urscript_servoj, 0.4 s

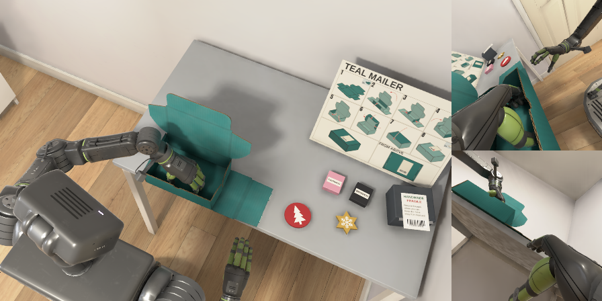R joints -34 7 9 87 -13 58 22, 315 -247 711, 93 20 -32, 31 7 95, 96, tips 15 -12 123, 21 104 125, 3 106 125, -12 107 122, -28 103 103. L joints 49 25 -60 103 70 -72 -22, 405 -16 822, -1 0 -100, -8 100 0, 65, tips 15 -7 124, 21 -87 125, 4 -87 125, -13 -88 121, -28 -89 109. Torso joints 374. Base. Camera -74 -373 2136, 44 20 -88, 43 -90 1
servoj([-0.5867, 0.1201, 0.1507, 1.5166, -0.2323, 1.0147, 0.3872]) # right
rq_move(0) # right
set_thumb([0.015, -0.012, 0.123]) # right
set_index([0.021, 0.104, 0.125]) # right
set_middle([0.003, 0.106, 0.125]) # right
set_ring([-0.012, 0.107, 0.122]) # right
set_little([-0.028, 0.103, 0.103]) # right
servoj([0.8608, 0.4306, -1.0398, 1.7979, 1.2167, -1.2572, -0.3885]) # left
rq_move(81) # left
set_thumb([0.015, -0.007, 0.124]) # left
set_index([0.021, -0.087, 0.125]) # left
set_middle([0.004, -0.087, 0.125]) # left
set_ring([-0.013, -0.088, 0.121]) # left
set_little([-0.028, -0.089, 0.109]) # left
set_torso([0.374])
set_base([0.000, 0.000, 0.0000])

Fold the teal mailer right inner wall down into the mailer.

servoj([-0.5860, 0.1200, 0.1506, 1.5149, -0.2323, 1.0158, 0.3872]) # right
set_thumb([0.015, -0.013, 0.123]) # right
set_index([0.021, 0.106, 0.125]) # right
set_middle([0.004, 0.106, 0.125]) # right
set_little([-0.028, 0.105, 0.103]) # right
servoj([0.8285, 0.4388, -1.0644, 1.9021, 1.1672, -1.2634, -0.3130]) # left
rq_move(79) # left
set_thumb([0.015, -0.006, 0.124]) # left
set_little([-0.027, -0.089, 0.109]) # left
set_base([0.000, 0.000, 0.0001])
